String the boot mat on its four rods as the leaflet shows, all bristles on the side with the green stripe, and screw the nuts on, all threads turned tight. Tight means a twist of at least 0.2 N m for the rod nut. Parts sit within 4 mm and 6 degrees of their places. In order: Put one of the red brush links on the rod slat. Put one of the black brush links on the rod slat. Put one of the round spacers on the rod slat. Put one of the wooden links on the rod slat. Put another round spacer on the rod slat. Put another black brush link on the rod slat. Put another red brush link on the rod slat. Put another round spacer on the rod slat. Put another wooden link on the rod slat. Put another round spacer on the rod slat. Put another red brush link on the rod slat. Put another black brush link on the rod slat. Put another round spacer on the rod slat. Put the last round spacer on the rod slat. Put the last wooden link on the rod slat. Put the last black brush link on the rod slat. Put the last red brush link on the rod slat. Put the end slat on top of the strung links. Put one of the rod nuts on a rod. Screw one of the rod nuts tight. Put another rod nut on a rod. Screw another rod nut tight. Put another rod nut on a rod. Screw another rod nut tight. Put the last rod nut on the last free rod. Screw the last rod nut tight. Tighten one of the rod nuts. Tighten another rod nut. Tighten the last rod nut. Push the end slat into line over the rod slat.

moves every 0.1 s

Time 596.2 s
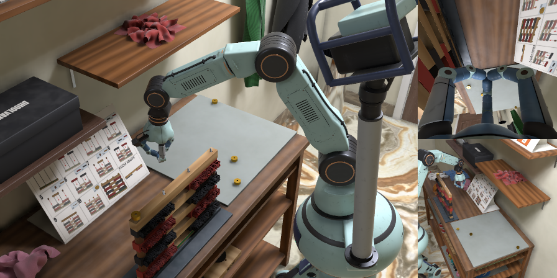C538 R457765563493599508467490594004t500489632i508504631m492505632e539666542

R507526553504489501500
R507527552504488501500
R507527552504488501500
R507527552504489501500
R507527552504489500500
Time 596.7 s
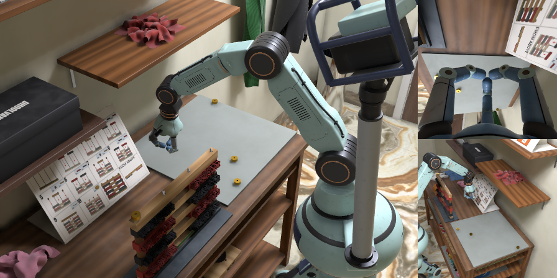C538 R461780593489599512448484584006t500489633i510506632m491505632e535671554

R506526552504489500500
R506526553504489501500
R506525553504489501500
R505524554504489500500
R504523555504489500500
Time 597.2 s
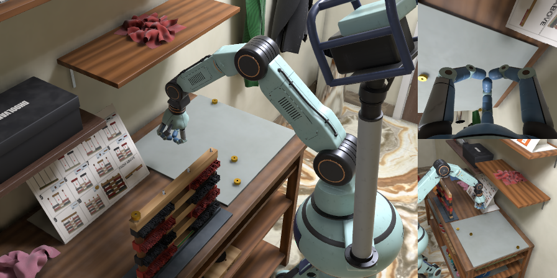C538 R463794623486598515431479570006t500489633i510506632m491505632e530681569

R503521555504489500500
R502519556504489500500
R501516557505489500500
R500513558505489500500
R498510558505488500500
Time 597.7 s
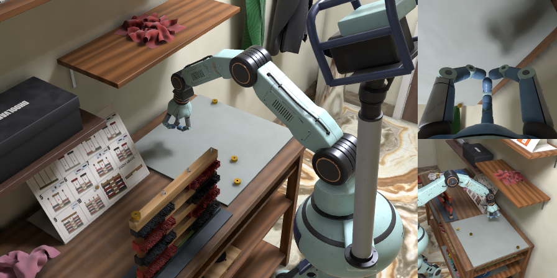C538 R464803654483597518418476552006t500489633i510506632m491505632e527698586

R497507557504489500500
R496504554504490500500
R496502547504491500500
R497501533503494500500
R498501520503496500500
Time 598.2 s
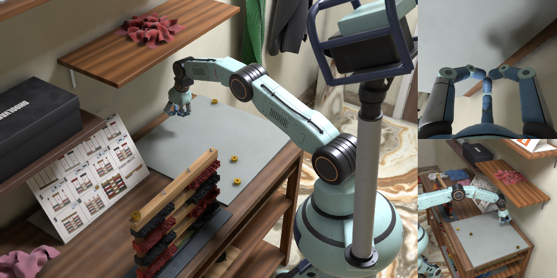C538 R462805678481596520411474537006t500489633i510506632m491505632e528721601

R498500510
hold
hold
hold
hold
B499497500
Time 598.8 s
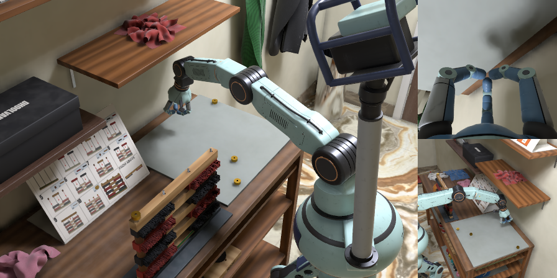C538 R462805680480596522410474535006t500489633i510506632m491505632e528724602

B496493500
R501500501 B493488500
B490483500
B488478500
B486475500
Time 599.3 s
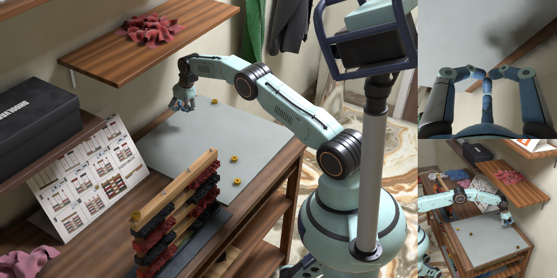C538 R467805687480596522410473535006t500489633i510506632m491505632e533723608

B484471500
B483469500
B482466500
B481465500
B480464500
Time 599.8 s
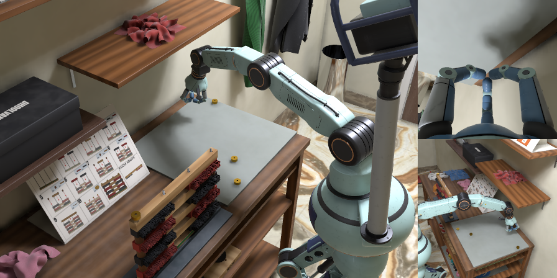C538 R479805703480596522410473535006t500489633i510506632m491505632e545723625

B480464500
B480464500
B481466500
B483468500
B484471499
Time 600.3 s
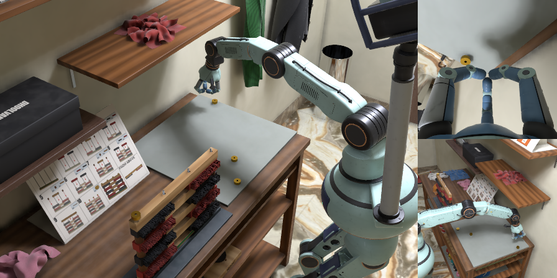C538 R493805721480596522410473535006t500489633i510506632m491505632e559723643

B486474499
B488478500
B490482500
B492486500
B495491500
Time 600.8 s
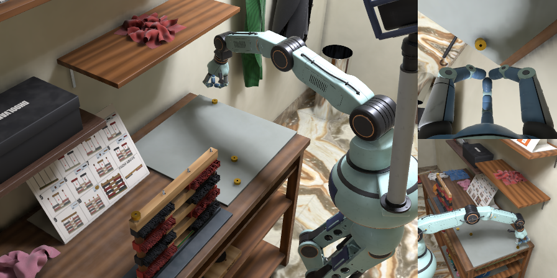C538 R501805732480596522410473535006t500489633i510506632m491505632e567723653

hold
hold
hold
hold
hold
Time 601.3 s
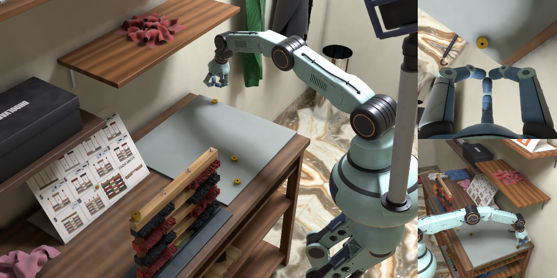C538 R501805733480596522410473535006t500489633i510506632m491505632e567723654

hold
hold
R500504500
R500509500
R500514499
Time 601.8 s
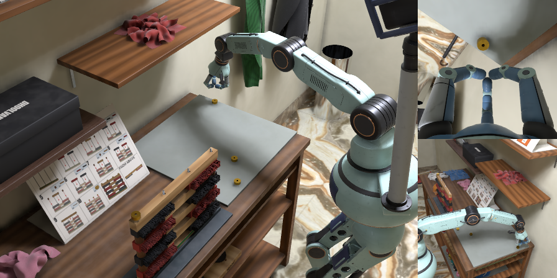C538 R501808733480596522410473535006t500489633i510506632m491505632e567724654

R499515499500499500500
R499513499
R500511500
R500506500
hold
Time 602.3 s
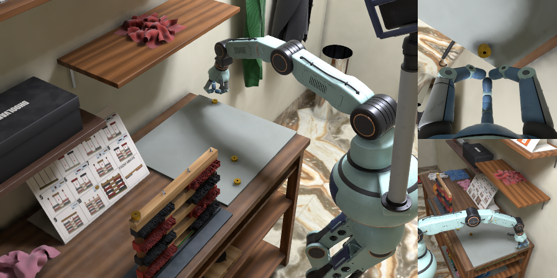C538 R501813732480596522410473534006t500489633i510506632m491505632e566728655

hold
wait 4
R499502500502494499500
R497504500504486498500
R494505499506477496500
R492508499508470494500
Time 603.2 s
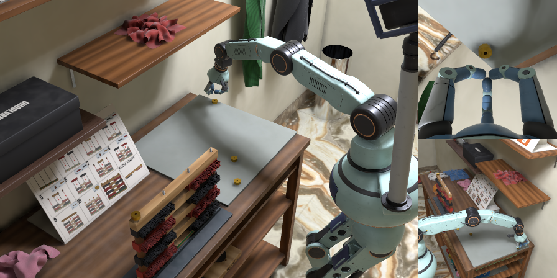C538 R499815732479595523404475514006t500489633i510506632m491505632e566729654

R493510499508471494500
R494513499507476495500
R496514499504486497500
R498516499502495499500
R500513500501499500500
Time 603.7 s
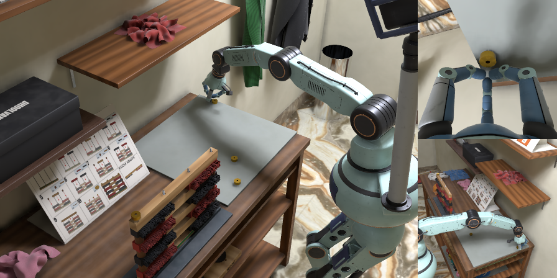C538 R497821732478594524404483477006t500489633i510506632m491505632e565734654

R500508500
R500504501
hold
hold
hold
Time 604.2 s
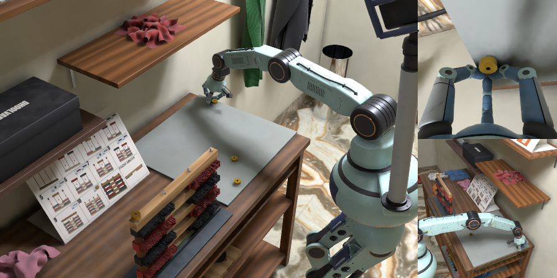C538 R497824732477594525404483477006t500489633i510506632m491505632e565736654

R502500498
R504500495
R507500492
R509499490
R510500489
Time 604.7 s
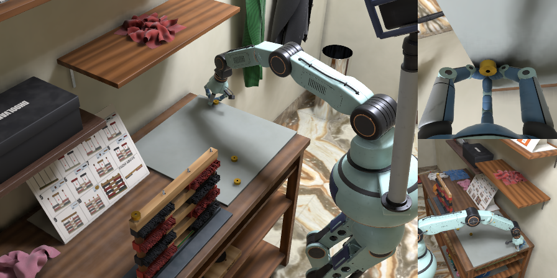C538 R499824729477594525404483477006t500489633i510506632m491505632e565728653

R509500489
R509500490
R510500490
R510500489
R509500489
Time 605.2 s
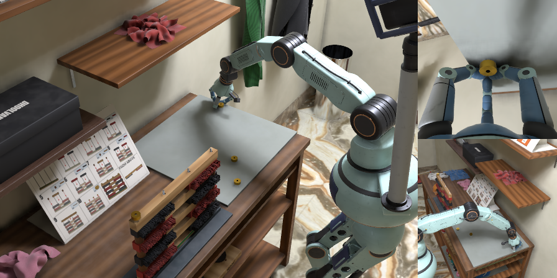C538 R505824723477594525404483476006t500489633i510506632m491505632e566718651

R508499491
R507499493
R504499496
R500498500
hold
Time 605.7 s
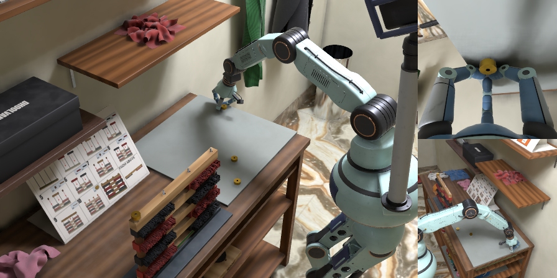C538 R508823720477594525404483477006t500489633i510506632m491505632e567713650

hold
hold
R500493500
R500486500500499500500
R501481499500495497500
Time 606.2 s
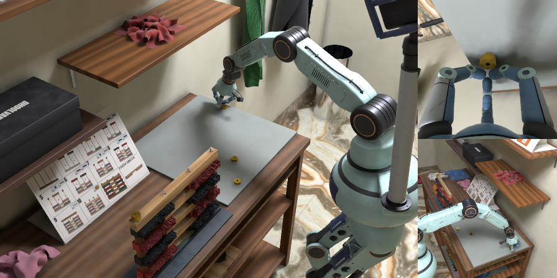C538 R507820720477594525404483476006t500489633i510506632m491505632e567711649

R502479497499489494500t500494500i505503500m494503500
R503482496498480491500t500484501i514508500m486508500
R505490495498471488500
R506498494497464486500
R506503493495460485500t500497499
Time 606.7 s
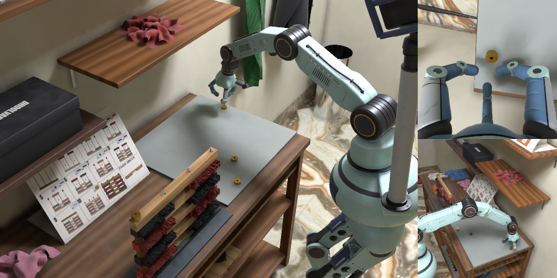C538 R510813717487598513422498437035t500473634i522513632m478512632e568711649

R505504493494462488500
R505504494494468491500
R504503496495477493500
R502502497497486496500
R501501498498493499500
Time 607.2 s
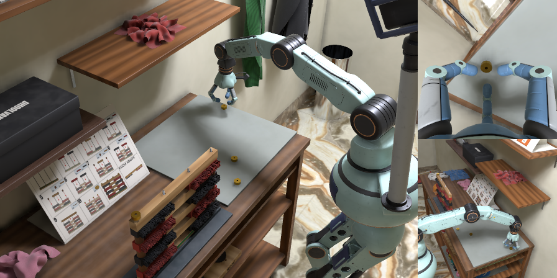C538 R513815715500600501463501407038t500473633i524514632m477513632e566721652

hold
hold
hold
hold
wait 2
R499503501
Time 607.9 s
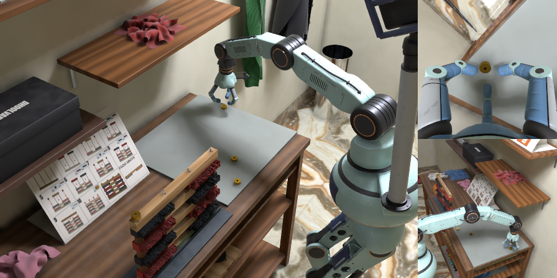C538 R513815714500600499466499406038t500473633i524514632m477513632e566722652

R498506502
R498511502
R498515502501500500500
R498516502
R499515501
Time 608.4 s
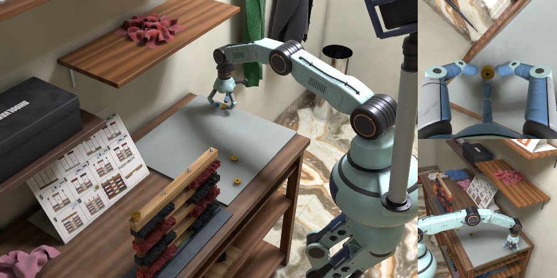C538 R512822715500600500466500406038t500473633i524514632m477513632e565727653

R500511500
R500506500
hold
R500501500
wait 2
Rt500506500i496497500m504498500
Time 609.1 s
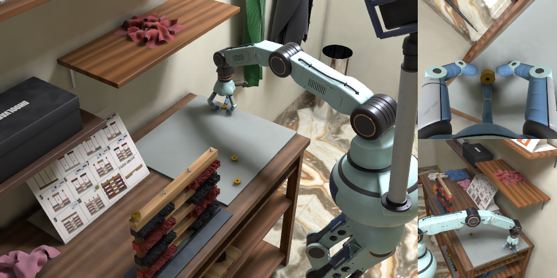C538 R512824715500600500466500406038t500473633i524514632m477513632e565730653

hold
Rm504498500
Rt500503500i496498500m504498500
Rt500502500i496498500m504498500
Rt500503500i496498500m504498500
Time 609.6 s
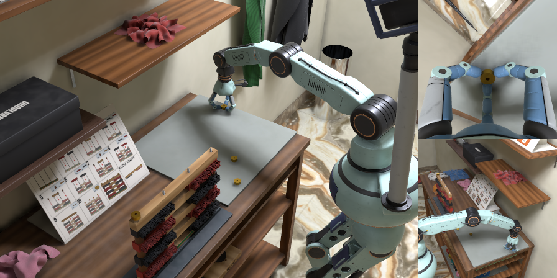C538 R512824715500600500466500406025t500480633i518510632m482510632e565730653

Rt500503500i496498500m504498500
Rt500504500i499500500m500499500
Rt500500499i498499499m502499499
Rt500502497i495497496m505497496
Rt500504496i492495494m509495494
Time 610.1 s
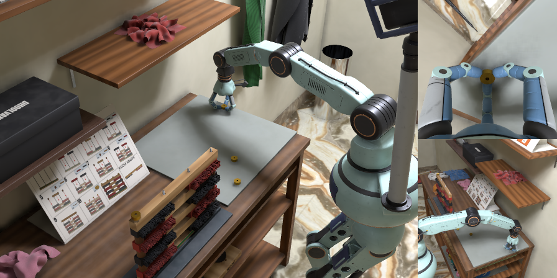C538 R512824715500600500466500406021t500481632i516509632m484509632e565730653

Rm508496495
Ri493496496
Rm506497497
Rt500504498
hold
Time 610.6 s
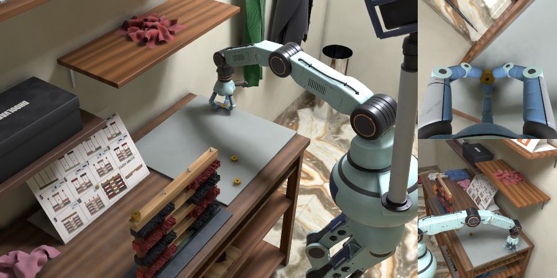C538 R512825715500600500466500406020t500482632i516509631m485509632e565730653

hold
R500493500
R500484497500499500500
R501474488500496500500
R501467477500492500500
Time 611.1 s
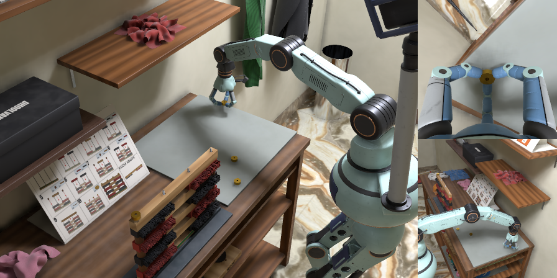C538 R512816712500600501470500405020t500482632i516509631m485509632e565722652

R502468464500487499500
R502471452500483499500
R500475444500481500500
R499477442499480500500
R499480442499480499500
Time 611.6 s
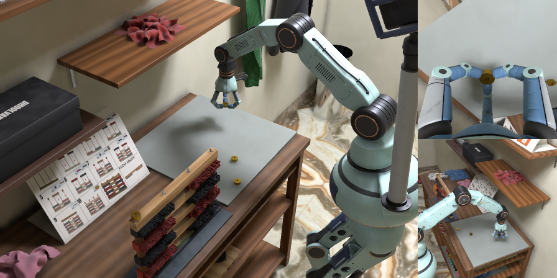C538 R513802684500600501504501400020t500482632i516509631m485509632e567694635

R498480442499480499500
R496478442499480499500
R495477443500480500500
R495477444500481500500
R495475444499481499500
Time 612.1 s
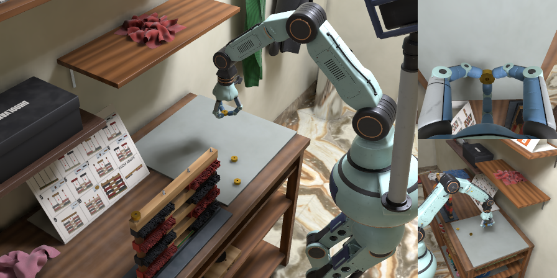C538 R511789652500600501541501409020t500482632i516509631m485509632e571677616

R494473444499480499500
R494473446499480500500
R494471446499480500500
R493470447499481500500i494496497m506496496
R493470447499481499500
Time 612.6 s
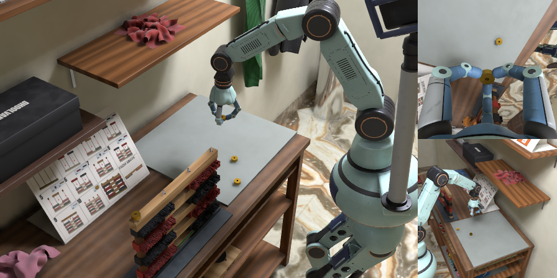C538 R507773622499600501572501430020t500481632i516509632m485509632e578666601

R492469447499480499500
R491468447499480500500
R491468447499480500500
R491470447500480500500
R491472447499481500500
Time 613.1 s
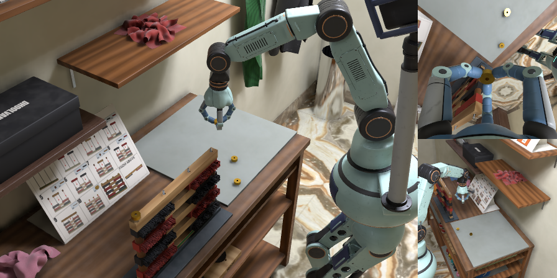C538 R503756593500600501593501462020t500481632i516509632m485508632e584662590

R490473445499480500500
R490477445499480500500
R490483447499482500500
R491489453499484500500
R493494466500489500500
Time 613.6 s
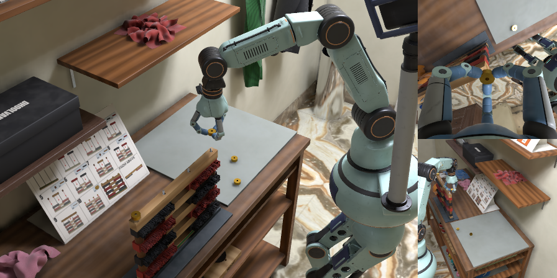C538 R498747564500600500600500495020t500481632i516509632m485508632e582663581

R495497479500493500500
R497499491
R499500498499499500500
hold
hold
hold
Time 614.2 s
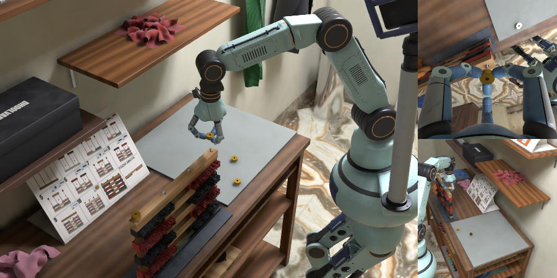C538 R497746561500600500600500500020t500481632i516509632m485508632e580664579

hold
hold
R501504499
R501509497
R501514496500499500500
R501516496
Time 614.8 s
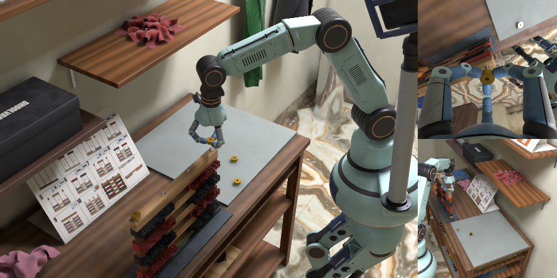C538 R497751559500600500600500501020t500481632i516509632m485508632e579665579

R501513497
R501507499
R500503500
hold
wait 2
R500500500
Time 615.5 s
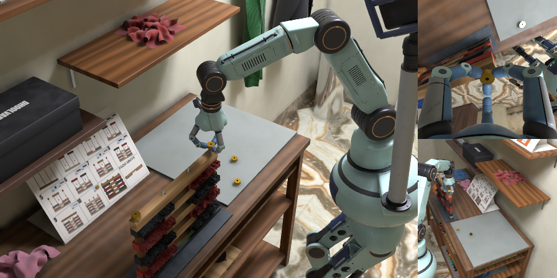C538 R497754559500600500600500501020t500481632i516509632m485508632e579665578

R500502500
R500504500
R500504500
R500504500
R500504500
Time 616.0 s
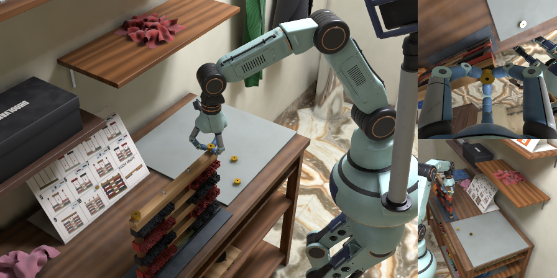C538 R497756559500600500600500501020t500481632i516509632m485508632e578666578

R500504500
R500504500
R500499500
R500499500
hold
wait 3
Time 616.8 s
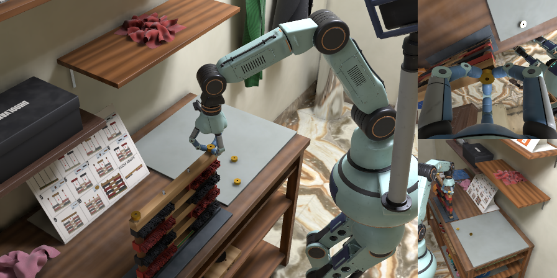C538 R497756559500600500600500501020t500481632i516508632m485508631e578666578

R500500500500525499500
R500500500499550499500
R500500500499558500500
R501500500500558500500
R501500500500559499500
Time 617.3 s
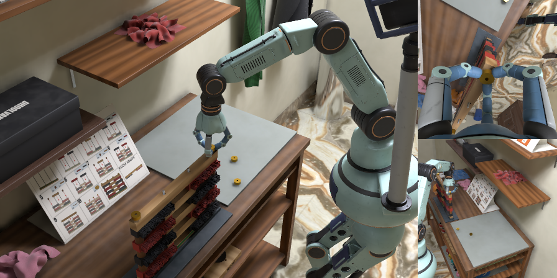C538 R497756559500600500569500428020t500481632i516508632m485509631e578666578

R500500500499559499500
R500500500499559500500
R500500500499560500500
R500500500499558499500
R500500500500559499500
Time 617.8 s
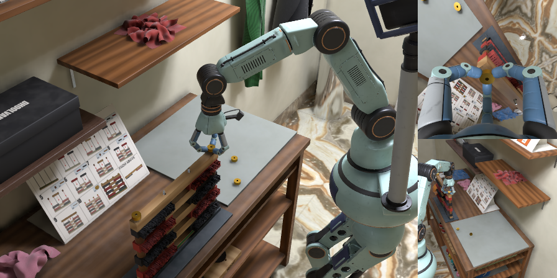C538 R497756559499600499465499406020t500481632i516508632m485509631e578666578

R500500500500559499500
R500500500499559500500
R500500500499559500500
R500500500499559500500
R500500500500559499500
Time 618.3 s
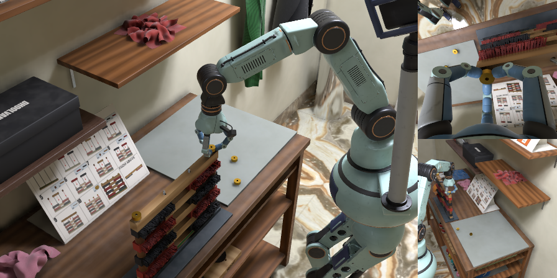C538 R497756559499600500400499491020t500481632i516508632m485509631e578666578

R500500500500558499500
R499501499500558500500i493496495
R499500499499559500500
R500500499499559500500
R500500499500558500500
